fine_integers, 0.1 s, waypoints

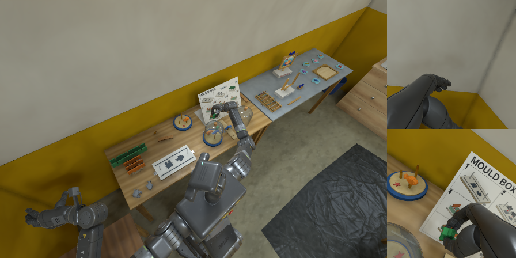R 473 -589 937, 2 10 -99, 99 -15 0, 11, tips 15 31 124, 24 57 126, 6 58 125, -10 43 56, -22 42 51. L 386 491 1386, 86 11 -50, -3 -97 -25, 96, tips 15 12 123, 21 -106 124, 4 -106 125, -13 -107 122, -28 -104 102. Base. Camera -91 214 2139, 40 -40 -83, -68 -74 3
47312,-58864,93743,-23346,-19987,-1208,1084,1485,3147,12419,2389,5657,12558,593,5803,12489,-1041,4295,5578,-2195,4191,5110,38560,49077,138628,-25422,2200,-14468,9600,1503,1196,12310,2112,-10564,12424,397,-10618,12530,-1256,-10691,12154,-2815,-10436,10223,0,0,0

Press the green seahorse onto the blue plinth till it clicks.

51711,-53041,97086,-23338,-19955,-1222,0,1616,4599,11960,2213,4815,12260,588,5305,12243,-1064,4329,5559,-2154,4186,5105,38615,49113,138602,-25483,2182,-14434,9600,1502,1195,12310,2112,-10562,12425,397,-10616,12531,-1257,-10692,12153,-2816,-10435,10223,9,44,2
